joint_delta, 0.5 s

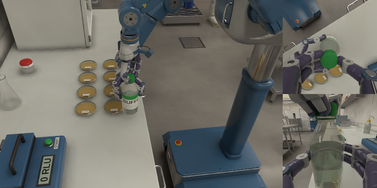R joints 86 -23 47 106 -72 -56, 591 226 127, 1 100 -5, 100 -1 3, 56, tips 0 -41 146, 12 32 146, -12 31 146. L joints 138 1 91 -1 -47 -124, 587 233 212, 0 0 -100, 55 83 0, 23, tips 0 21 144, 12 -20 146, -12 -20 146. Torso joints 845. Camera 654 967 751, -11 -76 -64, -99 13 3

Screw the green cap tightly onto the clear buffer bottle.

R503499507506499494485t500528494i500480495m500480495 L502498504499503480485t500477490i500519493m500518493
